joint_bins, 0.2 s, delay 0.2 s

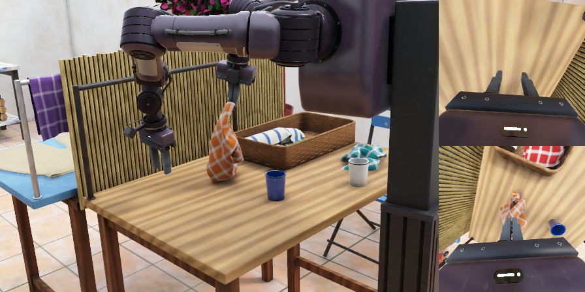R joints 116 29 -114 108 -71 5 58, 499 -107 256, 22 -3 -97, -92 -33 -20, 2. L joints 96 30 -119 81 -55 10 45, 564 149 112, 7 -15 -99, 99 -13 9, 42. Torso joints 794. Camera -448 1068 583, 62 -72 -29, -77 -64 -5

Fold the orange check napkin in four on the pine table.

142 126 126 133 130 129 144 8 128 128 128 128 128 128 128 97 129
